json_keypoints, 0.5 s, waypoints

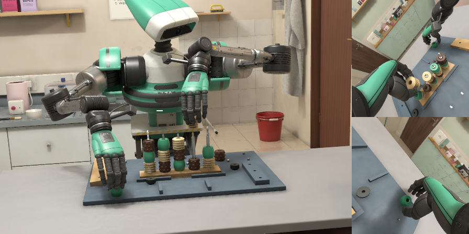R 694 -184 56, 0 -1 -100, 94 34 -1, 46, tips 15 16 125, 21 77 126, 4 77 126, -12 77 122, -28 79 109. L 562 41 186, -1 2 -100, -94 34 1, 30, tips 15 -24 124, 21 -68 125, 4 -69 125, -13 -63 122, -28 -65 109. Base. Camera 1998 -119 490, -98 8 -20, 9 99 -5
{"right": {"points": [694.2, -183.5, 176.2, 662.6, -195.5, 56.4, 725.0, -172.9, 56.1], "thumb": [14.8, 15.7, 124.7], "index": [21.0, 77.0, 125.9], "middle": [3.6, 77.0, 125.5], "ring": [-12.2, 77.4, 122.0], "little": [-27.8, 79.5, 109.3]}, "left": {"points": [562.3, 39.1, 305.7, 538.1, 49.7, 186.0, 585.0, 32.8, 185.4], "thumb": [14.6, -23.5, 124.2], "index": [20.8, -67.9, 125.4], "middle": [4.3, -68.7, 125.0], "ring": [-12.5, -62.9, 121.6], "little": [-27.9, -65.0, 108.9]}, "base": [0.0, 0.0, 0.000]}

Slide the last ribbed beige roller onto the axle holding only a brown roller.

{"right": {"points": [694.0, -183.5, 165.3, 662.6, -195.4, 45.5, 724.9, -172.8, 45.2], "thumb": [14.9, 15.8, 124.7], "index": [21.1, 76.8, 125.8], "ring": [-12.1, 76.8, 122.0], "little": [-27.8, 79.7, 109.2]}, "left": {"points": [562.6, 39.4, 255.0, 545.8, 47.3, 135.2, 578.0, 35.7, 134.8], "thumb": [15.8, -29.5, 123.0], "index": [21.1, -63.0, 124.6], "middle": [4.3, -66.6, 124.7], "ring": [-12.6, -62.8, 121.6], "little": [-27.9, -64.9, 108.9]}}
